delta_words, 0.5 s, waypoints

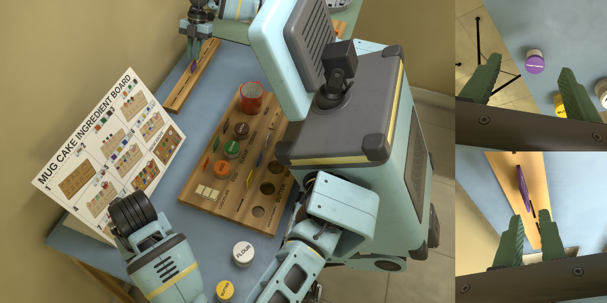R -136 844 1044, -16 91 -39, 93 1 -36, 18. L -180 796 280, 0 100 0, 85 0 53, 64. Base. Camera 941, -1 81 58, 100 1 0

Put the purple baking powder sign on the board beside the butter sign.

R left 3 down 48 away 3 tipaway 0 L right 0 B500500500
